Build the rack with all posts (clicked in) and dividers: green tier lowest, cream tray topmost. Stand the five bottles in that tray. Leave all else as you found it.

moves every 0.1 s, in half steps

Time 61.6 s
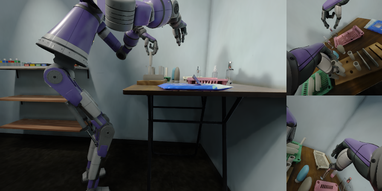C510 R556450454534582547548442566024t515527625i523566625m506567626r490540566e481449365 L512462481501600500401501515014t515467624i524439626m506437625r490457555e455452541

L468530585
L493548598
L515544600
L533538595e445494540
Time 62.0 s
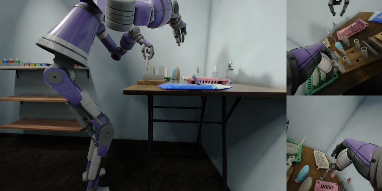C510 R556450454534582547548442566024t515527625i523566625m506567626r490540566e481449365 L509469500500600500401500515014t515467624i524439626m506437625r490457555e440452555

L542534585e463494526
L534534562
L519532535
L507524512
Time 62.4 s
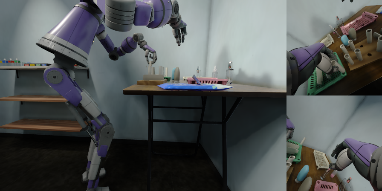C510 R556450454534582547548442566024t515527625i523566625m506567626r490540566e481449365 L515476513499600500401499515014t515467624i524439626m506437625r490457555e434452559

L502514504
L500506500
L500504500
hold
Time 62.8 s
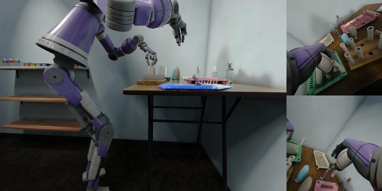C510 R556450454534582547548442566024t515527625i523566625m506567626r490540566e481449365 L516478514499600500401499515014t515467624i524439626m506437625r490457555e433452558

hold
hold
L497500508497500497500
L496502517496500495500i497511496
L497506514497500497500
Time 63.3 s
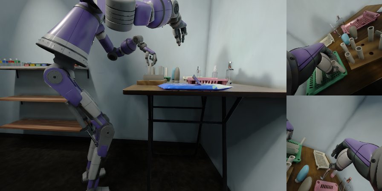C510 R556450454534582547548442566024t515527625i523566625m506567626r490540566e481449365 L515478515501600498401501515014t515467624i524439626m506437625r490457555e431452559

L500508506497500499500
L500512500
L500516500
L500516500
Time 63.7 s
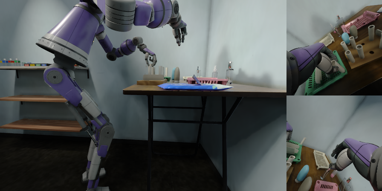C510 R556450454534582547548442566024t515527625i523566625m506567626r490540566e481449365 L515481516502600497401502515014t515467624i523439626m506437625r490457555e429453560

L500514500
L500508500
L500504500
hold
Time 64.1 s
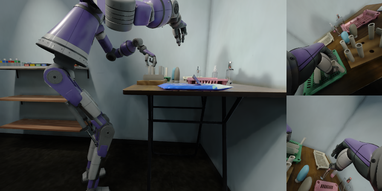C510 R556450454534582547548442566024t515527625i523566625m506567626r490540566e481449365 L515483516502600497401502515014t515467624i523439626m506437625r490457555e429453559

hold
L500508500
L498516501
L498522501
L496520502
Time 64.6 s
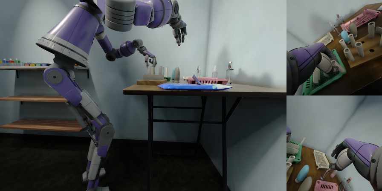C510 R556450454534582547548442566024t515527625i523566625m506567626r490540566e481449365 L515484516502600497401503515014t515468624i523439625m506438625r490457555e428454559

L496520502
hold
hold
hold
L498512501t501484495i499508498m500506498
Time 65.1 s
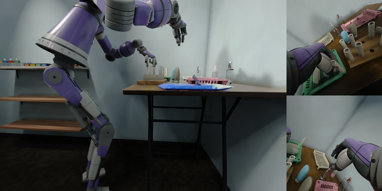C510 R556450454534582547548442566024t515527625i523566625m506567626r490540566e481449365 L515484516503600497401503515014t515468624i523439625m506438624r490457555e427454559

L500506500t500495498i500503499m500502499
L502504499t500501500i500499500m500499500
L502500499t500501500m500499500
L500492500t500501500i499498500m500498500
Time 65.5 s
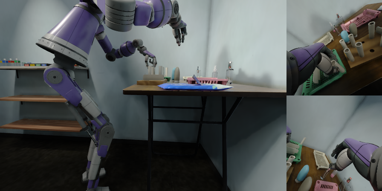C510 R556450454534582547548442566024t515527625i523566625m506567626r490540566e481449365 L515484516502600497401502515017t515470624i523438625m506437624r490457555e428454559

L498484501t500502500i500498500m500498500
L498470501t500503500i500496500m500497500
L494462502i500497500m500497500
L483470505t500502500m500498500r500501503
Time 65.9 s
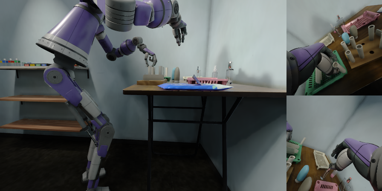C510 R556450454534582547548442566024t515527625i523566625m506567626r490540566e481449365 L515479516502600497401502515024t515472624i523434626m506433624r490457555e429452560

L472488505i500499500m500500501r500502506
L478502505r500502508
L490510502
L498516501r500500504
